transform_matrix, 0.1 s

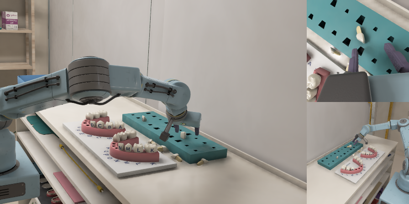R 642 -152 76, 45 45 -77, 70 -72 0, 57. Base. Camera -87 -1200 471, 50 84 -23, 87 -50 6
matrix: 0.553 0.698 0.455 0.642 0.535 -0.716 0.448 -0.152 0.639 -0.004 -0.770 0.076; gripper: 0.057
base: 0.000 0.000 0.000

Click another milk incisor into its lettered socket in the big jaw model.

matrix: 0.547 0.702 0.455 0.650 0.536 -0.712 0.454 -0.145 0.643 -0.004 -0.766 0.074
